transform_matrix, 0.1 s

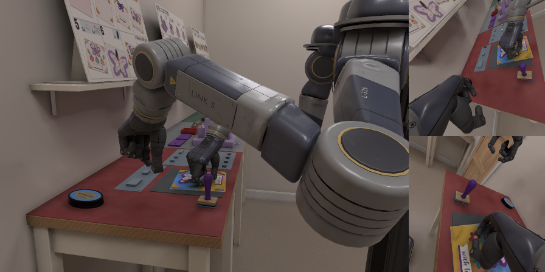R 406 -21 824, 1 0 -100, 55 83 1, 1, tips 18 34 106, 19 56 108, 6 45 63, -10 43 56, -22 41 51. L 467 234 948, 0 0 -100, -65 76 0, 12, tips 18 -28 107, 17 -67 108, 6 -43 74, -10 -40 66, -22 -39 59. Base. Camera 255 761 1144, 19 -96 -22, -98 -20 1
right matrix: -0.832 0.554 0.005 0.406 0.554 0.832 0.005 -0.021 -0.002 0.007 -1.000 0.824; gripper: 0.001; thumb: 0.018 0.034 0.106; index: 0.019 0.056 0.108; middle: 0.006 0.045 0.063; ring: -0.010 0.043 0.056; little: -0.022 0.041 0.051
left matrix: -0.763 -0.647 -0.001 0.467 -0.647 0.763 -0.001 0.234 0.002 0.000 -1.000 0.948; gripper: 0.012; thumb: 0.018 -0.028 0.107; index: 0.017 -0.067 0.108; middle: 0.006 -0.043 0.074; ring: -0.010 -0.040 0.066; little: -0.022 -0.039 0.059
base: 0.000 0.000 0.000

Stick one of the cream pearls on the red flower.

right matrix: -0.832 0.555 0.003 0.406 0.555 0.832 0.003 -0.021 -0.001 0.004 -1.000 0.824; gripper: 0.000; thumb: 0.018 0.034 0.107; index: 0.019 0.055 0.108; little: -0.021 0.041 0.051
left matrix: -0.763 -0.647 -0.001 0.467 -0.647 0.763 -0.002 0.234 0.002 -0.001 -1.000 0.948
